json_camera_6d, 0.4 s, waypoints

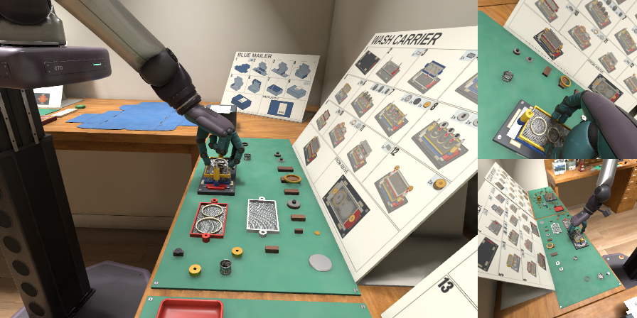R -48 3 631, -1 92 40, 100 3 -4, 40, tips 14 23 124, 24 76 125, 7 79 126, -10 43 56, -22 42 51. Base. Camera 1186, 3 -92 -39
{"arm": {"position": [-0.048, 0.003, 0.631], "rotation": [0.054, -0.394, 0.918, 0.998, 0.032, -0.045], "gripper": 0.040, "thumb": [0.014, 0.023, 0.124], "index": [0.024, 0.076, 0.125], "middle": [0.007, 0.079, 0.126], "ring": [-0.010, 0.043, 0.056], "little": [-0.022, 0.042, 0.051]}, "base": [0.000, 0.000, 0.000]}

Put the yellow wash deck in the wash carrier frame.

{"arm": {"position": [-0.048, 0.008, 0.634], "rotation": [0.053, -0.394, 0.918, 0.999, 0.031, -0.044], "gripper": 0.025, "thumb": [0.015, 0.027, 0.123], "index": [0.023, 0.075, 0.125], "middle": [0.006, 0.074, 0.125], "ring": [-0.010, 0.042, 0.058], "little": [-0.021, 0.041, 0.053]}, "base": [0.000, 0.000, 0.000]}
